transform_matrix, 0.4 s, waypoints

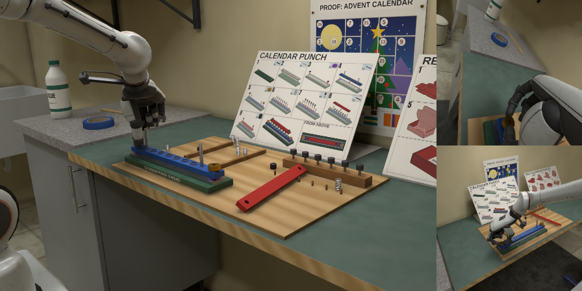R 530 244 918, 3 2 -100, 62 78 3, 7, tips 19 45 155, 30 85 157, 9 62 100, -14 58 88, -31 58 80. Base. Camera -57 -750 1229, 63 72 -28, 74 -67 -5
matrix: -0.785 0.619 0.025 0.530 0.619 0.785 0.024 0.244 -0.005 0.035 -0.999 0.918; gripper: 0.007; thumb: 0.019 0.045 0.155; index: 0.030 0.085 0.157; middle: 0.009 0.062 0.100; ring: -0.014 0.058 0.088; little: -0.031 0.058 0.080
base: 0.000 0.000 0.000

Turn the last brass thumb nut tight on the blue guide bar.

matrix: -0.785 0.619 0.025 0.530 0.620 0.785 0.023 0.243 -0.005 0.034 -0.999 0.917; gripper: 0.006; thumb: 0.024 0.042 0.154; index: 0.025 0.088 0.156; middle: 0.009 0.062 0.099; ring: -0.014 0.058 0.089
